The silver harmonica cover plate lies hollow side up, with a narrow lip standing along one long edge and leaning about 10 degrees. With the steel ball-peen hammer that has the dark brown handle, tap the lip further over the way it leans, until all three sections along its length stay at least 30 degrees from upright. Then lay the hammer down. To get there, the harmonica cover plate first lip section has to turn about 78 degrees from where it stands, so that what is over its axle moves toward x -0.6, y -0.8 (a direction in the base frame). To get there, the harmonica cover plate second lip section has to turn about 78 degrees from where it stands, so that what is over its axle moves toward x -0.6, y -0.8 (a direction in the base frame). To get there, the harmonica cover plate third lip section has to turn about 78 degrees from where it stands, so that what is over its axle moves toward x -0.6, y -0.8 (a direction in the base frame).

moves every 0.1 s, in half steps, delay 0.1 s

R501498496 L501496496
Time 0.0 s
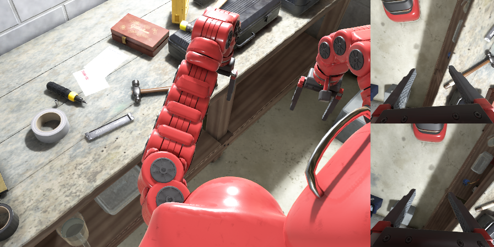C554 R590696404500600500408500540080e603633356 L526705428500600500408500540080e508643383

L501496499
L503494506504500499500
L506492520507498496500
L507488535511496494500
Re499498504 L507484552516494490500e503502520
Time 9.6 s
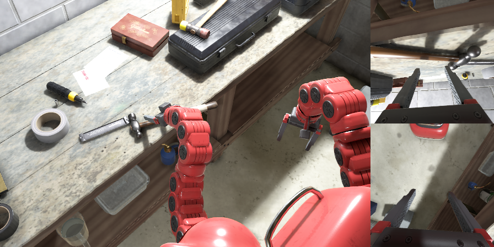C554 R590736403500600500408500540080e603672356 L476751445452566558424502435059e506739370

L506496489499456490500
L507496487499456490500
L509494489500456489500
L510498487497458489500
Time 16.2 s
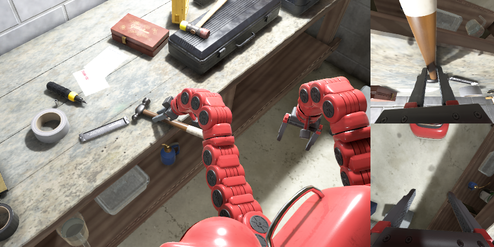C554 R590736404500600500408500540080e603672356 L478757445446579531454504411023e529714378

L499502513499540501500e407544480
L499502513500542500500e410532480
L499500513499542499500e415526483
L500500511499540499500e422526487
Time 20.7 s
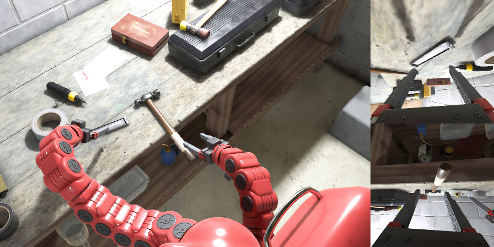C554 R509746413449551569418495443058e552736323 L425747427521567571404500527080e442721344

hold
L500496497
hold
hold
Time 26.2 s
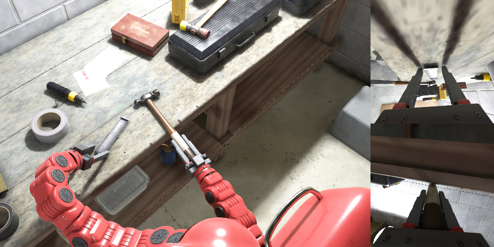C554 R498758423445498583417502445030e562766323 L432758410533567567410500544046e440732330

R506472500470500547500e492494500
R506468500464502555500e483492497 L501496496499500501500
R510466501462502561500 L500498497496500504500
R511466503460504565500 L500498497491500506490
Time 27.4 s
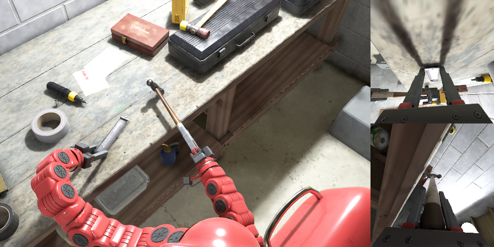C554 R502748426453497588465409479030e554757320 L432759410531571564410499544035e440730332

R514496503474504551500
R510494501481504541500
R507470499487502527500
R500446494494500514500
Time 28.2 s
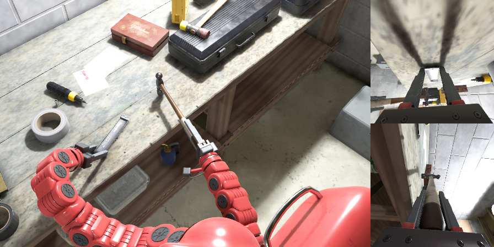C554 R504739425454500589500400501031e552749318 L432759410531571564410500544035e440730332

R449436438513468507500
R442436430516464510500
R442438428516464510500
R440440425513462510500
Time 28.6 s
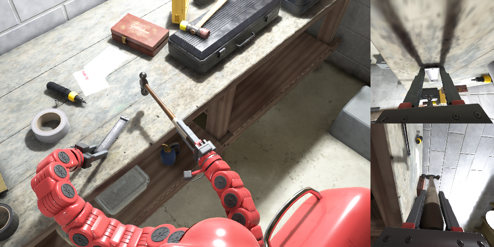C554 R497730416440496580503400497031e551750316 L432759410531571564410500544035e440730332

R442440425514462511500
R445440425514462511500
R444444423513460510500
R449446429511464509500
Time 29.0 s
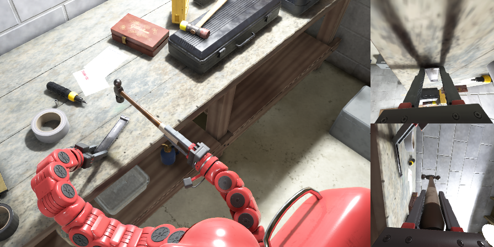C554 R487721404424490564508401494031e552749317 L432759410531571564410500544035e440730332

R465460448511474509500
hold
hold
hold
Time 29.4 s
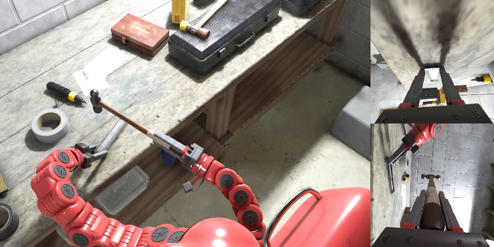C554 R481715395414486550511401491031e552747319 L432759410531571564410500544035e440730332

hold
R497518494499500499500
R486642486480500469500
R477752477465498442500e503554477
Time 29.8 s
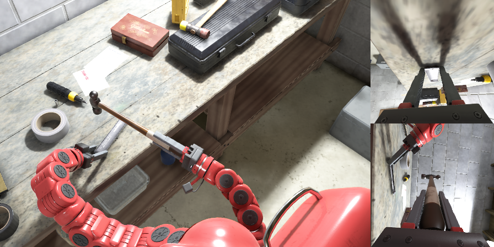C554 R481717395414488550509401493031e552748318 L432759410531571564410500544035e440730332

R486686483478498460500e506546486
R503522500501498499500e511516506
R513428507508500514500
R511390509511500517500
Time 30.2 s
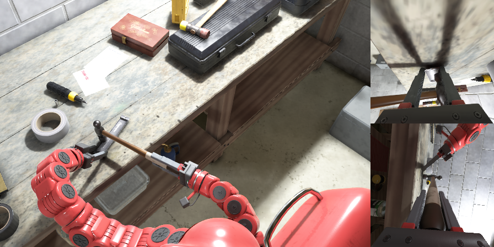C554 R479741394414507550494400502031e553755315 L432759410531571564410499544035e440730331

R507366499521500533500
R507382493521500535500
R496536490494500494500
R490688493473500456500
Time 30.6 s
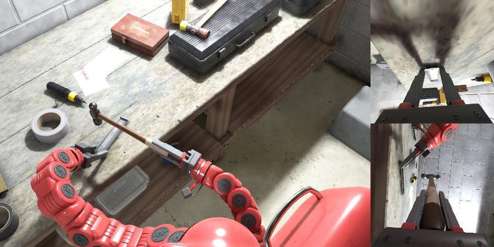C554 R480722394413492549506400494031e552750317 L432759410531571564410499544035e440730332

R494666497478500463500
R503516500500500500500
R510428501508500514500
R508390503513500518500
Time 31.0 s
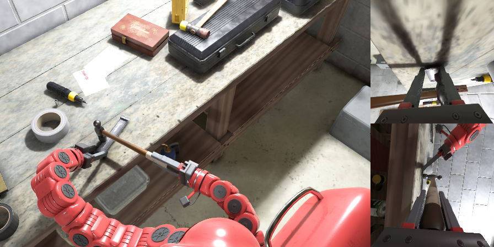C554 R479741394414507550494400503031e553755315 L432759410531571564410499544035e440730332

R507368499520500531500
R504384493520500534500
R497536492496500493500e503516497
R490690493475500455500
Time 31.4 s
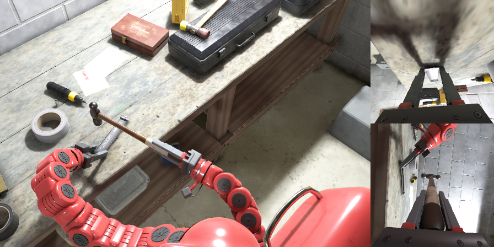C554 R480722394414492550506400495031e552749317 L432759410531571564410499544035e440730332

R493666496479500462500
R504516501500500500500
R510428501507500516500
R508390503511500517500
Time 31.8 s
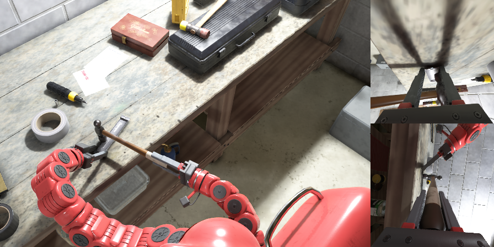C554 R479741394414507550494400502031e553755315 L432759410531571564410499544035e440730332

R507368499520500531500
R507360493524500541500
R506390492517498531500
R506436494
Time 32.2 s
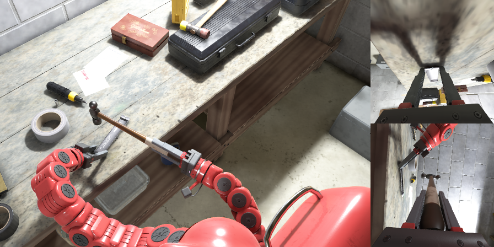C554 R480720394414490549508401493031e552749317 L432759410531571564410499544035e440730332

hold
hold
R501492496504502507500
hold
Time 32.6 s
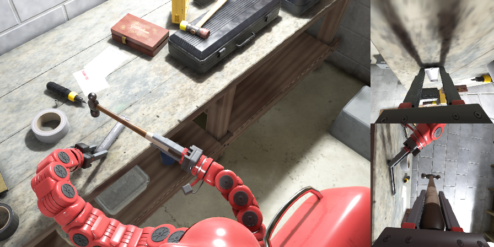C554 R480716394414486549511401492031e552748317 L432759410531571564410499544035e440730331

hold
hold
R493636501483498469500
R491748506466498440500
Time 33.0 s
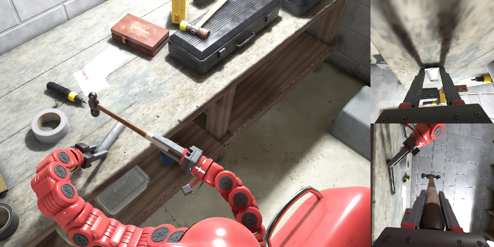C554 R480716394414486550511401492031e552748317 L432759410531571564410499544035e440730331

R497696506473500453500
R508524506496500496500
R513426501507500516500
R511388503513500518500e500478517
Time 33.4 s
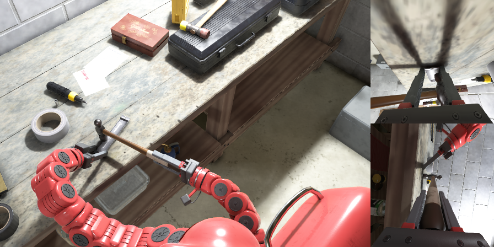C554 R480741395414507550493400503031e554754316 L432759410531571564410499544035e440730332

R506366497521500533500
R503386492521500535500
R494536489496500493500
R489690491473500456500
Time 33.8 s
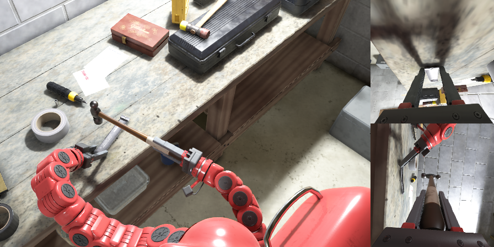C554 R480722395413492549507400494031e553750318 L432759410531571564410499544035e440730332

R493664496476500462500
R504516501499500499500
R514426503510500516500
R511388506513500518500
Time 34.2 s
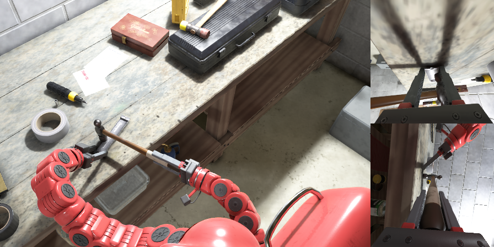C554 R479741395414507550493400503031e554754316 L432759410531571564410499544035e440730332

R507368499521500533500
R504386493520500534500
R494538489496500493500
R489692491473500456500
